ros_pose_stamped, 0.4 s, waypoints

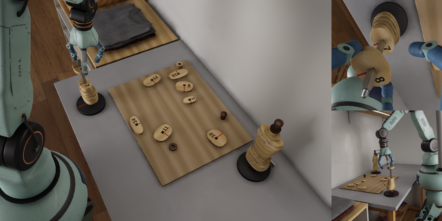R 333 245 223, -14 1 -99, 38 -92 -7, 74, tips 0 -45 146, 35 20 146, -42 25 147. Base. Camera 3 -503 961, 43 43 -80, 73 -68 2
pose: {position: {x: 0.3332, y: 0.2450, z: 0.2231}, orientation: {x: -0.978, y: -0.194, z: 0.070, w: 0.021}}
gripper: {position: 0.0736}
thumb: {thumb_x: 0.0000, thumb_y: -0.0452, thumb_z: 0.1463}
index: {index_x: 0.0350, index_y: 0.0204, index_z: 0.1457}
middle: {middle_x: -0.0416, middle_y: 0.0251, middle_z: 0.1468}
base: {forward: 0.0000, left: 0.0000, turn_left: 0.000}

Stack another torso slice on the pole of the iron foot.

pose: {position: {x: 0.3329, y: 0.2452, z: 0.1699}, orientation: {x: -0.970, y: -0.193, z: 0.143, w: 0.048}}
gripper: {position: 0.0584}
thumb: {thumb_x: 0.0000, thumb_y: -0.0414, thumb_z: 0.1464}
index: {index_x: 0.0352, index_y: 0.0206, index_z: 0.1458}
middle: {middle_x: -0.0363, middle_y: 0.0194, middle_z: 0.1463}
base: {forward: -0.0003, left: -0.0002, turn_left: 0.000}
